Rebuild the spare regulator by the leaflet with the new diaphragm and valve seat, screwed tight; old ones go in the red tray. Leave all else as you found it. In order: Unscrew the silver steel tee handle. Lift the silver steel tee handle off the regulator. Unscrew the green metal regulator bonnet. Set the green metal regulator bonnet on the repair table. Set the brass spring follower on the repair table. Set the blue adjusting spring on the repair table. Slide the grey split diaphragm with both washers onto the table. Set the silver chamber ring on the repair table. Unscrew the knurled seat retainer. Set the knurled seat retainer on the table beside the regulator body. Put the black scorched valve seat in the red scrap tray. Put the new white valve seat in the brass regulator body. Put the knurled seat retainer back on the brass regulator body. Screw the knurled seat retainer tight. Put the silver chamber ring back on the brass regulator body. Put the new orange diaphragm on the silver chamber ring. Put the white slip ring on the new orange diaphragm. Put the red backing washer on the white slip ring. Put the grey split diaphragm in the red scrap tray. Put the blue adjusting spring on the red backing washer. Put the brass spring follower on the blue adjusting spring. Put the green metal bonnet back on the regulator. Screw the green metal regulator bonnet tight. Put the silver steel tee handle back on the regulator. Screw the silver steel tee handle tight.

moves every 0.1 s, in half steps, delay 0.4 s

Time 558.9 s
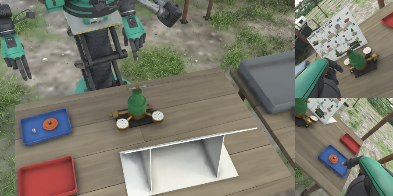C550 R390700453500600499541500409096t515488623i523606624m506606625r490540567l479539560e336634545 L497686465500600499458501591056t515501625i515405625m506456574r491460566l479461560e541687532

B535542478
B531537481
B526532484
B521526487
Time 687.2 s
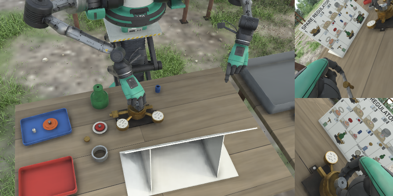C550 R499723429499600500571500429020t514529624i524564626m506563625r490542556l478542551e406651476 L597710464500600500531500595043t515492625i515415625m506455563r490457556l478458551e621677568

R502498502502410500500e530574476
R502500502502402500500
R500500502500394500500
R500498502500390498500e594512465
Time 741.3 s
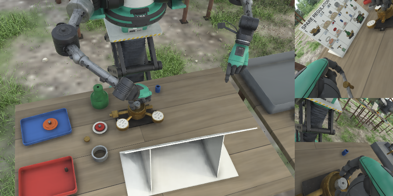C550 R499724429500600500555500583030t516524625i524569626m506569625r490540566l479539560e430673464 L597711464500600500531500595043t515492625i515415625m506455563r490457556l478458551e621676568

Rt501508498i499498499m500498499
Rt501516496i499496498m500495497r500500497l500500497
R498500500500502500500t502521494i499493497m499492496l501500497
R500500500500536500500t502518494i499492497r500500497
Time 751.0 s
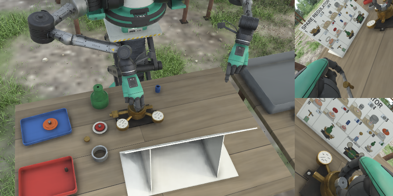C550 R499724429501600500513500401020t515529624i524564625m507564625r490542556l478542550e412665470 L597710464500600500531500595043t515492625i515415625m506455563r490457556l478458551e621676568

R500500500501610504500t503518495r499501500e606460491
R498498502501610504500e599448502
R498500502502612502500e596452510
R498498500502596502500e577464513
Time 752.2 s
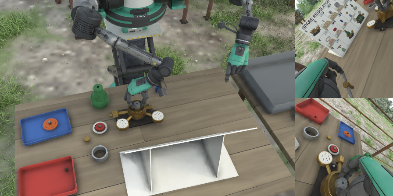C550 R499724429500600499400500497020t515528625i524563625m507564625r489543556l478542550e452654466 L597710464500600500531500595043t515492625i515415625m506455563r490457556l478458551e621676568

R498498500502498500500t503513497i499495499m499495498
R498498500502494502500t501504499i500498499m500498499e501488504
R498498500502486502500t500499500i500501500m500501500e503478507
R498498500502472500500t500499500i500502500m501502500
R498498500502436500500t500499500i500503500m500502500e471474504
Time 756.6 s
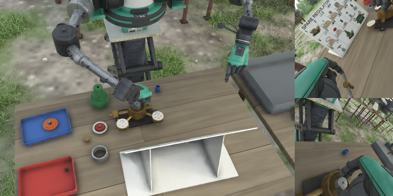C550 R499724429500600500555500584020t515529623i524564625m507565625r490540564l479539558e431674464 L597711464500600500531500595043t515492625i515415625m506455563r490457556l478458551e621676568

R500500500498594500500t502525491i498487496m499486495r500500497l500500498
R500500500500596500500t502529488i498486495m499485493l500500498
R500500500500596498500t503532487i497484495m499483493r500501498l500501498e433478533
R500500500498592498500
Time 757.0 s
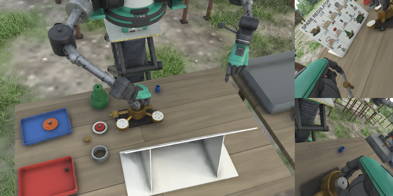C550 R499724429499600500577501563020t516529624i524564625m506564625r490540560l479540555e420673467 L597711464500600500531500595043t515492625i515415625m506455563r490457556l478458551e621676568

R500500500498588498500l500501499
R500500500500584500500r499501499l500501499
R500500500500582500500
R500502500500584500500e502498498
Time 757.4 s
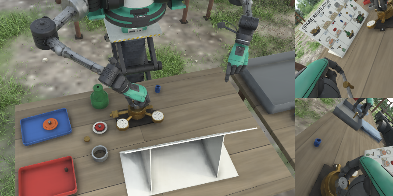C550 R499724429499600500600501498019t516529624i524564625m506564625r491541557l479540552e405669473 L597710464500600500531500595043t515492625i515415625m506455563r490457556l478458551e621676568

R500502500500588500500r500502499
R500500498500588500500
R498500498498558500500
Rt503529488i498487495m500485493
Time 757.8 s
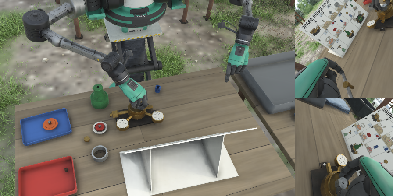C550 R499724429499600500580500440019t516530624i524564625m505564625r490541556l478541551e402666475 L597711464500600500531500595043t515492625i515415625m506455563r490457556l478458551e621676568

Rt505530488i498486495m500484493
Rt505532486i498485494m500483492
R498500498502502500500
R498500498502510500500
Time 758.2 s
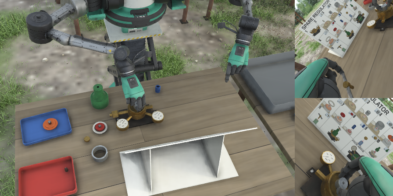C550 R499724429500600499542499409019t513529624i524563625m506564625r490543556l478541551e406666473 L597710464500600500531500595043t515492625i515415625m506455563r490457556l478458551e621676568

R498500498502520502500
R498500498500526502500
R498500498500532500500t507532486i496486495
R498500498500534500500
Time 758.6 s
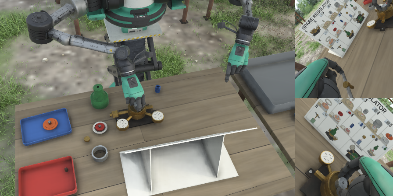C550 R499724429500600500540500408019t514529624i525562625m507564625r490543556l478541551e406666472 L597710464500600500531500595043t515492625i515415625m506455563r490457556l478458551e621676568

R496500497500534500500e524492489
R496500497500534500500t510532486
R496500497500534500500
R496500497500526502500t512532486
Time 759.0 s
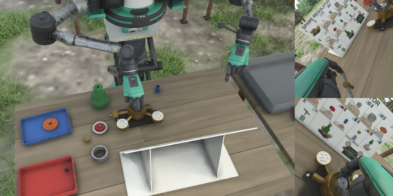C550 R499724429500600500521500402018t511530623i525562625m507564625r490543556l478541551e411666470 L597711464500600500531500595043t515492625i515415625m506455563r490457556l478458551e621676568

R496500497502518502500
R496500499502514500500
R498500500500494500500t514532486
R498500500498490500500
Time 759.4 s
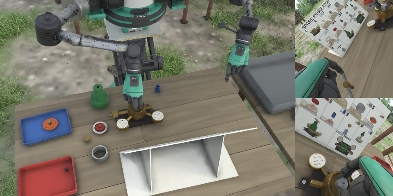C550 R499724429500600499497499400018t510530623i524561625m507564625r490543556l478541551e416666468 L597711464500600500531500595043t515492625i515415625m506455563r490457556l478458551e621676568

hold
hold
hold
R498500500502516500500t514533486m498482492
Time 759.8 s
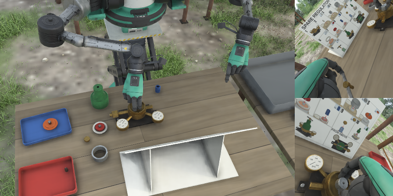C550 R499724429500600499496499400018t511529624i524562625m507564625r490543556l478541551e416666468 L597711464500600500531500595043t515492625i515415625m506455563r490457556l478458551e621676568

R498500500502528500500
R500500500500522500500
hold
hold
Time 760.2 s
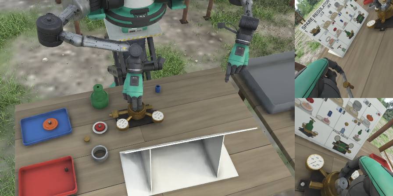C550 R499724429500600499492499400018t512530624i524562625m507564625r490543556l478541551e417666468 L597710464500600500531500595043t515492625i515415625m506455563r490457556l478458551e621676568

hold
hold
Rt508517495i498493498m499491497
Rt501500500i500500501m500499500
Rt500499500i500501500m500501500
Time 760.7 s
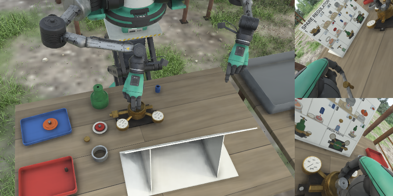C550 R499724429500600499483499401018t513530624i524562625m506564625r490543556l478541551e419666467 L597711464500600500531500595043t515492625i515415625m506455563r490457556l478458551e621676568

R498500500t500499500i500501500m500501500
Rt501499499i500502499m500502499
Rt501498500i500503500m500503500
Rt502492500i500509500m500508500r500498504l500500502
Rt502489500i499513500m500511500r500499504l500499503
Rt501492500i499510500r500498507l501498506
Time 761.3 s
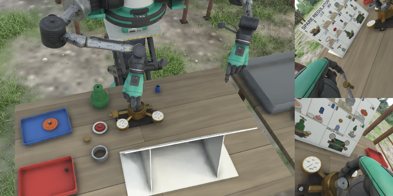C550 R499724429500600499482499402024t512527624i525564625m506566626r490543556l478541551e419666467 L597711464500600500531500595043t515492625i515415625m506455563r490457556l478458551e621676568

Rm500504500
Rt501497501r500500503l500500503
Rr500500502l500500502
Rm500501500r500500502l500500502
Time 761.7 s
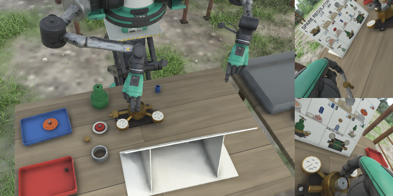C550 R499724429500600499482499402043t514518624i524576625m506576625r490541560l478540555e419666467 L597710464500600500531500595043t515492625i515415625m506455563r490457556l478458551e621676568

Rt500501500
Rr500500501
Rm501502500
hold
R500490500t500494500i500506500m501508500
R500472500t500489500i500511500m500514500
R484462486500496500500m499509500
R459466462502490500500m499503500e461482517
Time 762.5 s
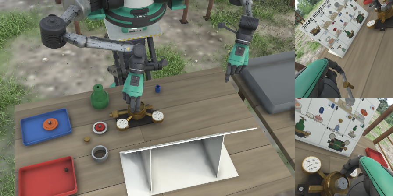C550 R499724429500600499482499402047t515516624i524578625m507578625r490541566l479539559e419666467 L597710464500600500531500595043t515492625i515415625m506455563r490457556l478458551e621676568

R436476440502482500500
R422490428500478500500
R414498421500476500500
R415500419500474500500
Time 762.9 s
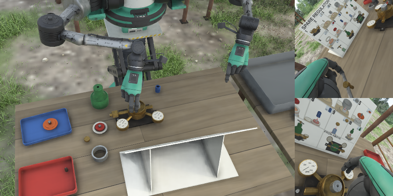C550 R495718425500600499486499401068t515506624i524588625m506589625r490541566l479539559e415664468 L597711464500600500531500595043t515492625i515415625m506455563r490457556l478458551e621676568

R417500419500474498500e458504528
R417500417500474498500
R435500408500472500500
R465510396500474500500
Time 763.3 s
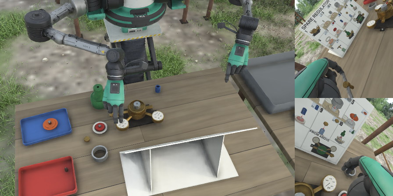C550 R478717408499600500504500400068t515505624i524588625m506589625r490541566l479539559e402665475 L597710464500600500531500595043t515492625i515415625m506455563r490457556l478458551e621676568

R489532409498480500500
R502566446498490500500
R503578478
R503564494e509518495
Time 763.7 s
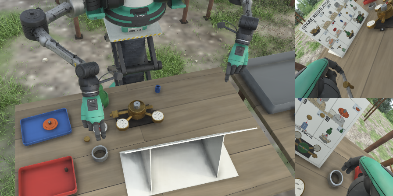C550 R464717389500600501524501403068t515505624i524588625m506589625r490541566l479539559e402667475 L597710464500600500531500595043t515492625i515415625m506455563r490457556l478458551e621676568

R502538500
R502516502
hold
hold
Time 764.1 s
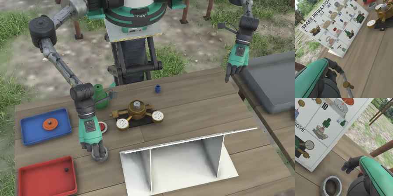C550 R464731381500600501528501404068t515505624i524588625m506589625r490541566l479539559e407672472 L597710464500600500531500595043t515492625i515415625m506455563r490457556l478458551e621676568

hold
hold
R502516500
R502530500
R500538500
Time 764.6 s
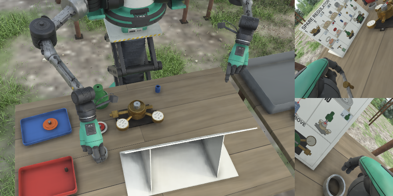C550 R464733381500600501528501404068t515505624i524588625m506589625r490541566l479539559e407672472 L597710464500600500531500595043t515492625i515415625m506455563r490457556l478458551e621676568

R500534500
R500520502
hold
hold
